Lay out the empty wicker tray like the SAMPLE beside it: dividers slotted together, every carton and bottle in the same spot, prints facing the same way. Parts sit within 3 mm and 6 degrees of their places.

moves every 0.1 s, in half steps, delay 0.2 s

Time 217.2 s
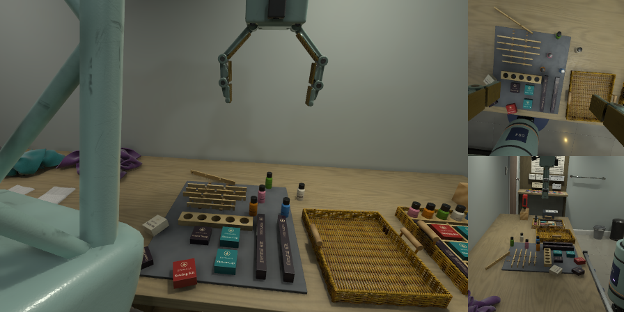C522 R520524389500600500599500489176e486379293

hold
R506500498500506500500
R514500494500512500500
R530500486500526500500
R546500477500540500500
R558500473500550500500
R562500471500554500500
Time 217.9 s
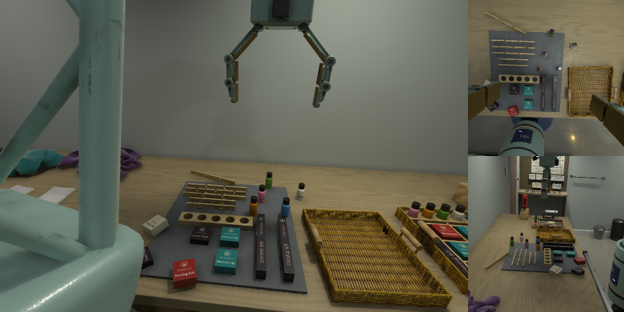C522 R526524387500600500596500470176e488379292

R564500471498556498500
R564500469498554498500
R564500471498554496500
R564500471498554496500
R564500473498556496500
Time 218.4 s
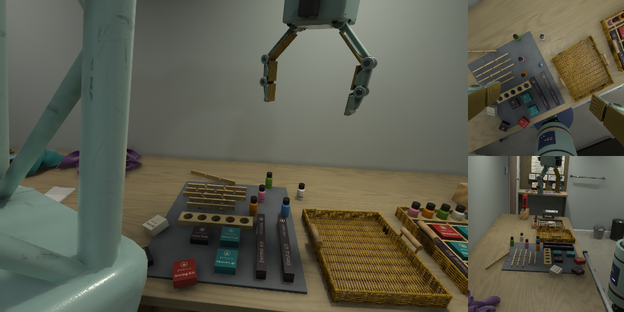C522 R543523379498600501568502427176e492379291

R566500471498556496500
R564500469498554496500
R564500471498554496500
R564500471498554498500
R562500473498552498500
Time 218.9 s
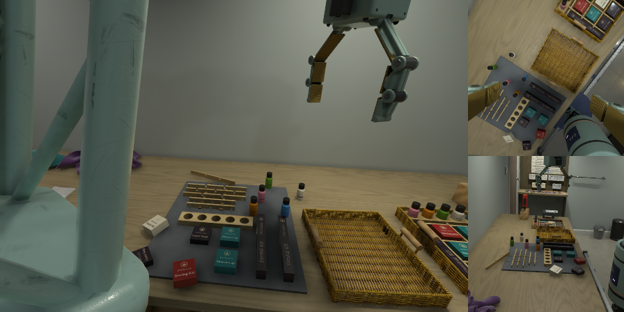C522 R562523370499600501517501402176e498380290

R550502477498542496500
R532500486498528496500
R518500492498514496500
hold
hold
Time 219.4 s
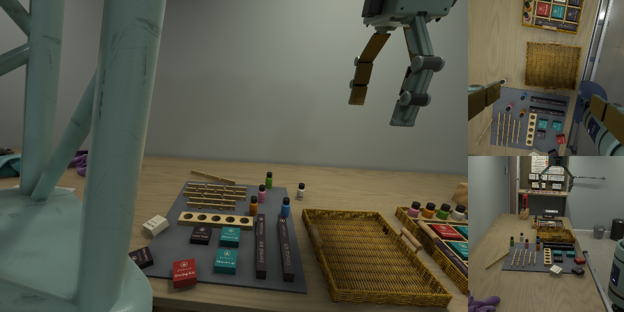C522 R571523366499600501489501401176e502381290

hold
hold
hold
B500505500
B500512500
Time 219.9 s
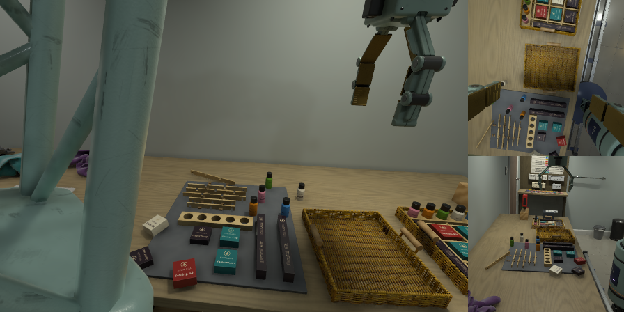C522 R571524366500600500489500401176e502380290

B500521500
B500529500
B500536500
B500543500
B500549500
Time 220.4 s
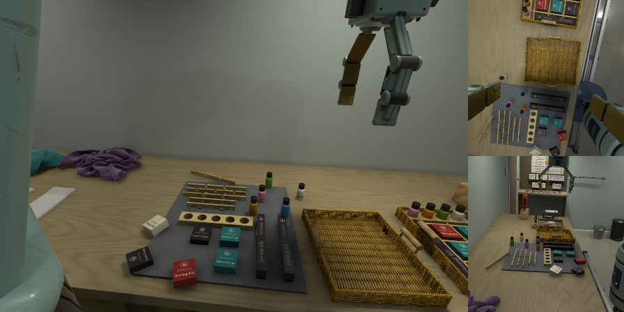C522 R560524367500600500489500401176e490381292

B500555500
B500559500
B500563500
B500566500
B500567500
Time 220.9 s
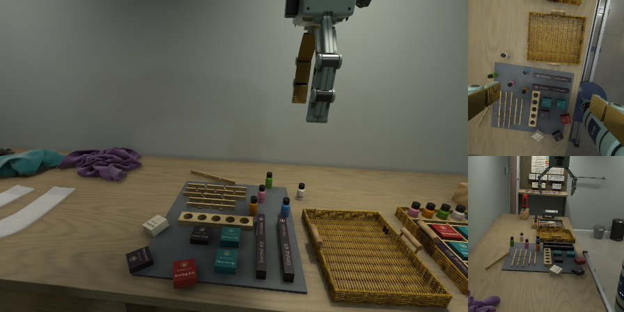C522 R530524371500600500489500401176e461381295

B500568500
B500568500
B500566500
B500564500
B500560500
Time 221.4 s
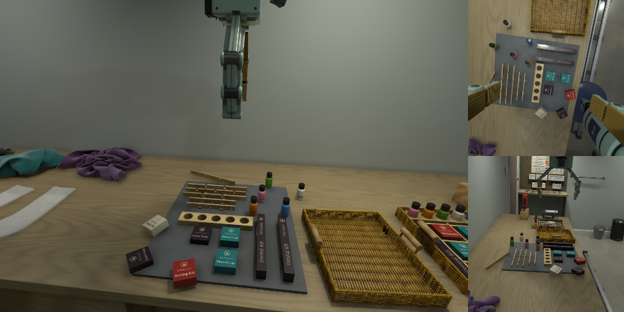C522 R494524375500600500489500401176e425381299

B500556500
B500551500
B500545500
B500538500
B500531500
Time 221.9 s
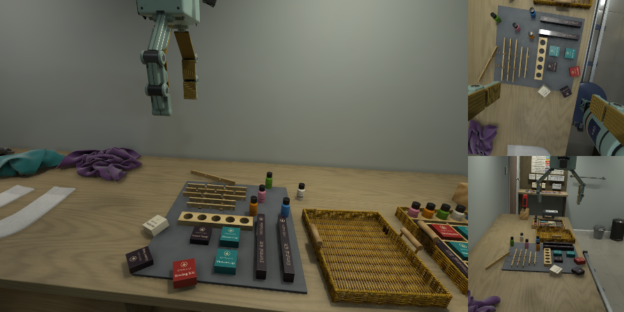C522 R463523378500600500489500401176e396380302

B500524500
B500515500
B500507500
R502500500
hold
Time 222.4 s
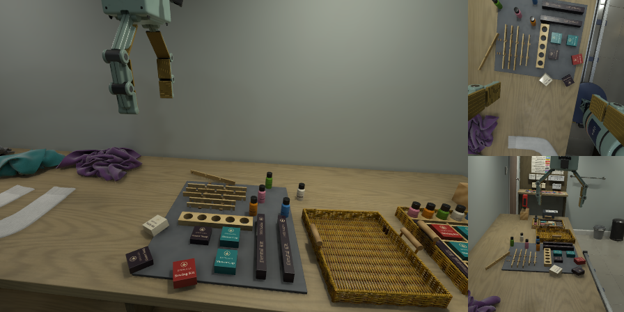C522 R454524379501600500489500401176e385380303

hold
hold
hold
R506512508
R512528518500500500460
R525554534500500500460
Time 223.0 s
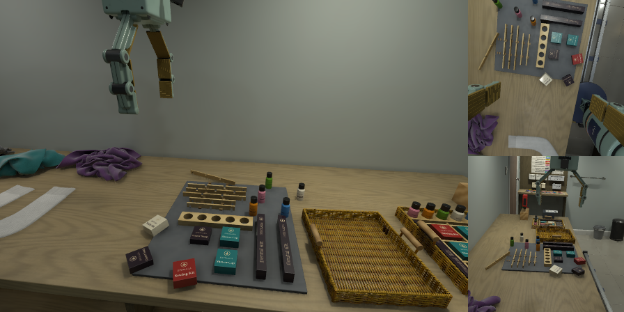C522 R455524380500600500489500401176e386381304

R533570546500500500460
R539582553500500500460
R539584555502500498460
R539586555502500498460
R539586555502500498460
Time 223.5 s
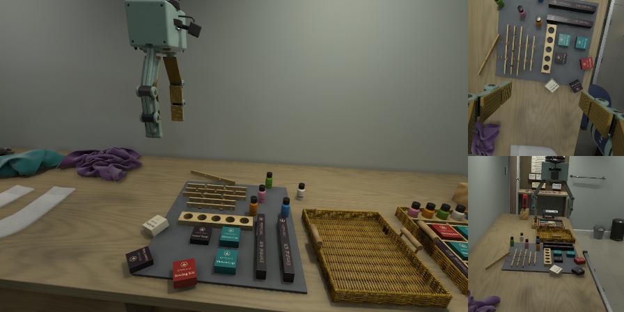C522 R463543392499600499489499401120e400389321

R541586555504500498460
R539584555504500496460
R539584555504500496460
R539586557504500496460
R539586555504502498467
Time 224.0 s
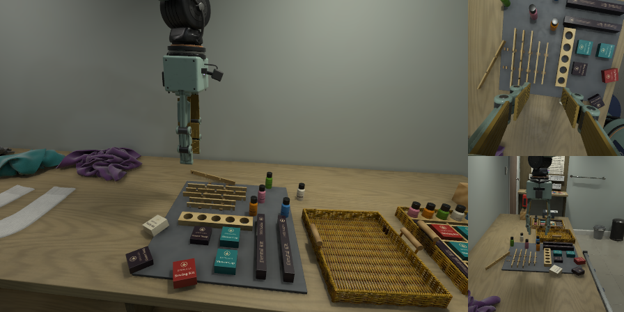C522 R472563405499600498489498401055e416403341

R539584555
R539582553
R535576551
R527560540
R518538526
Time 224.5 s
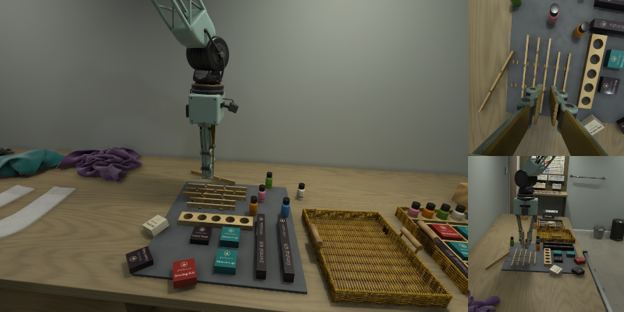C522 R483586419498600498488498401015e430421358

R510514512
hold
hold
R500500500
hold
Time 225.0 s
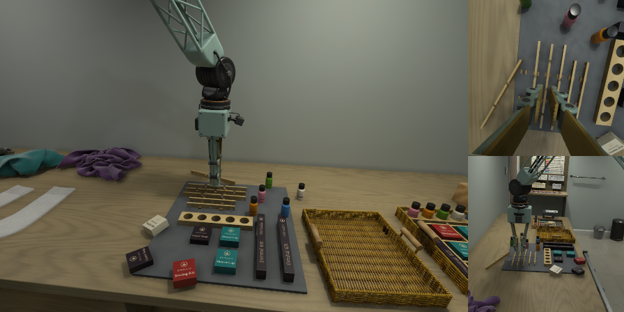C522 R486593424499600499488499401015e433425361

hold
hold
hold
R502514500
R504528498500498500500
R502538498
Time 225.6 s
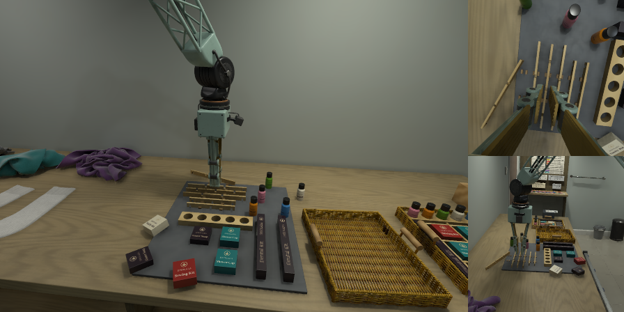C522 R486594424500600500488500401015e433425362

R500532500
R500522502
R500512500
hold
hold
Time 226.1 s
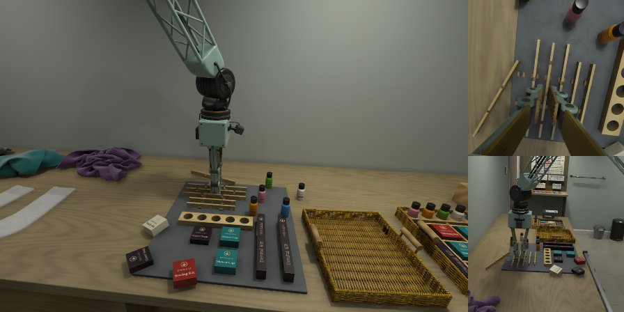C522 R486601424499600500489500401015e435429364

hold
R500500500502500500485
hold
hold
hold
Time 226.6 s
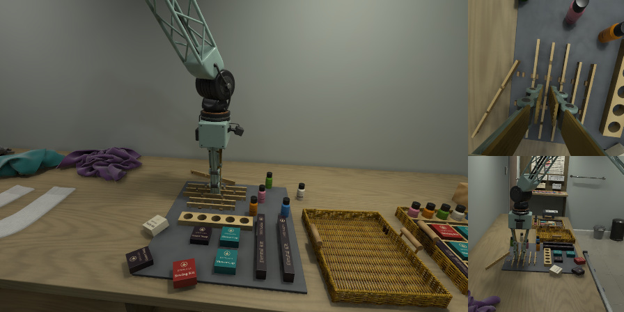C522 R486601424500600501489500401013e435429364

hold
hold
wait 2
R500486500
R502466498
R512438494
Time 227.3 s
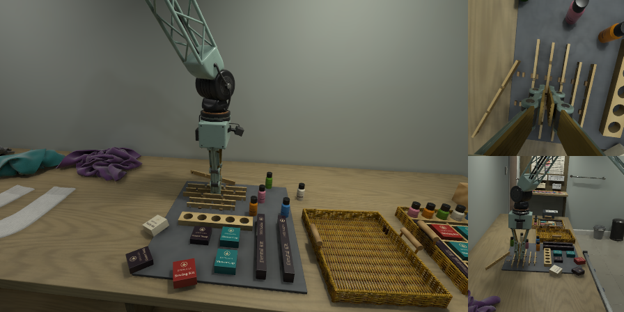C522 R486600424500600501489501401004e435428363

R528420486498500500500
R552424473
R573442465
R589468457498498502500
R595488453
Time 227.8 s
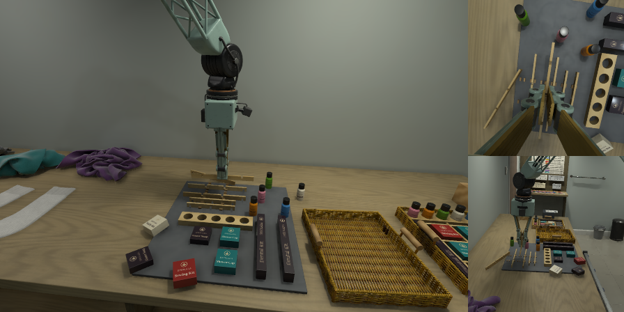C522 R496583419500600500489500401004e435421354

R597500451500498498500
R597502451
R597500453500498496500
R599502453
R597504451498498498500
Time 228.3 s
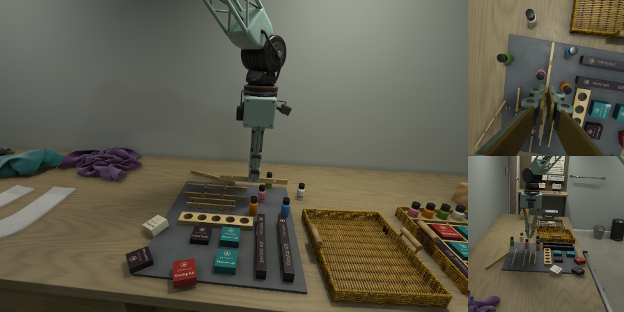C522 R522581407499600501491501400004e449426347

R597500451
R597502453500498496500
R595502453
R595502453500498496500
R597502453
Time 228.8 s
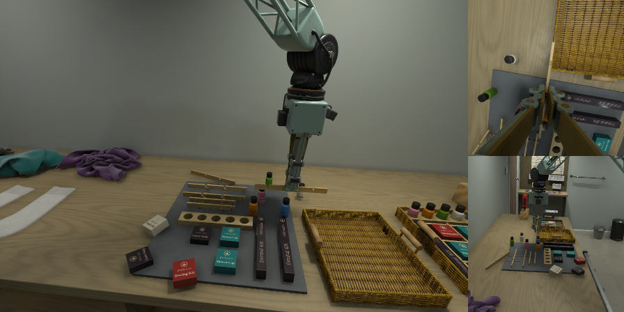C522 R550581393498600500493500400004e464435340

R595510453
R593522455500498496500
R585542459
R573554463
R554552475
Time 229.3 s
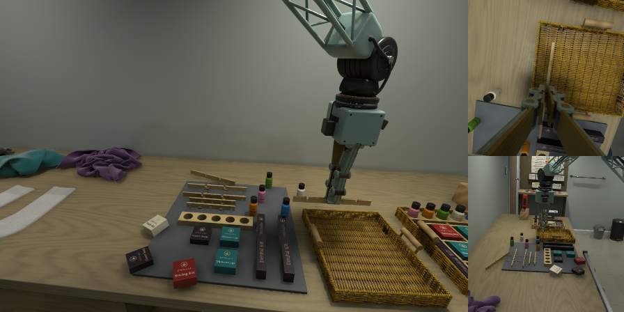C522 R572585382498600500495500400004e479449334

R532536486
R512518496
hold
hold
hold
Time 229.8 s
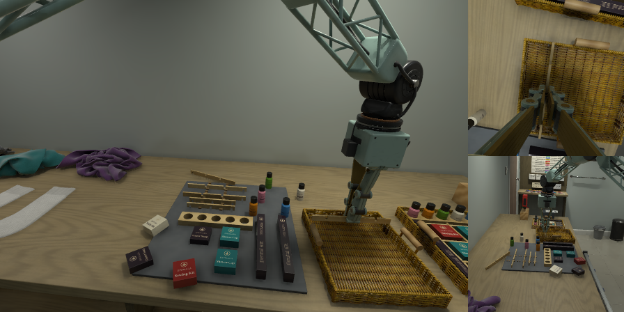C522 R580593378500600500495500400004e484457332

hold
R500502500
R498506502500498500500
R498510502
R498510500
R500510500
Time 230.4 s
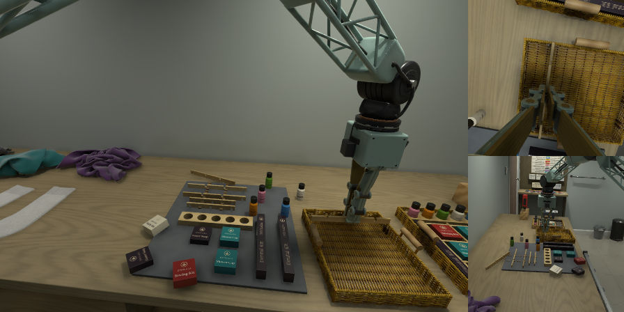C522 R580594378500600500495500400004e484457333

R500510500
R500512500
R500512500
R500512500
R500512500
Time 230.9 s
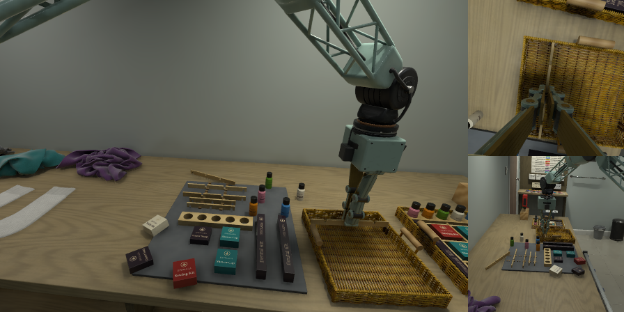C522 R580597378500600500495500400004e485458333

R500510500
R500510500
R500510500
R500512500
R500508500
